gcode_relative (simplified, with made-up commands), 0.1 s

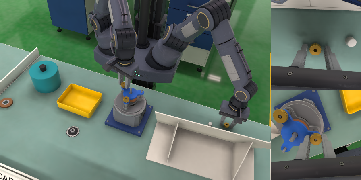R 417 74 178, 0 0 -100, -32 -95 0, 23. L 326 533 16, 1 0 -100, 1 -100 0, 36. Base. Camera 1066 335 916, -64 -21 -74, -36 93 4

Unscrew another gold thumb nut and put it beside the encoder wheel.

T1 G91 G1 X1.0 Y0.0 Z-0.1 A0.0 B0.0 C11.4 S0.2
